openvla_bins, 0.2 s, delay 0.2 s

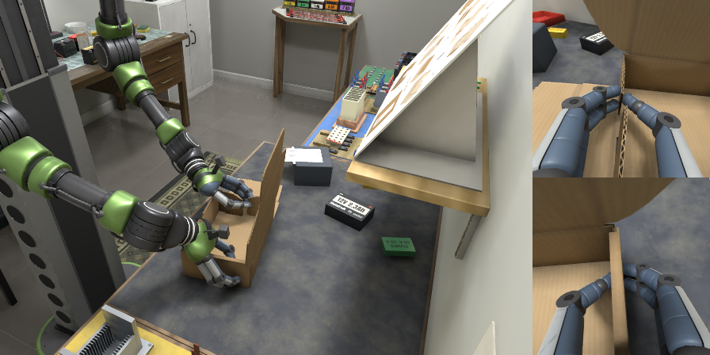R -72 218 850, 59 74 32, -24 54 -81, 3, tips 0 -12 143, 12 8 144, -12 8 145. L -51 65 1026, 87 48 7, -23 54 -81, 2, tips 0 9 145, 12 -9 146, -12 -10 148. Base. Camera 691, 3 -82 -57

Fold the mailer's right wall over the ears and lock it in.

128 128 128 128 128 128 0 128 128 128 128 128 128 128 128 128 128 115 121 127 127 130 48 128 131 129 128 127 129 128 127 128 128 128 128
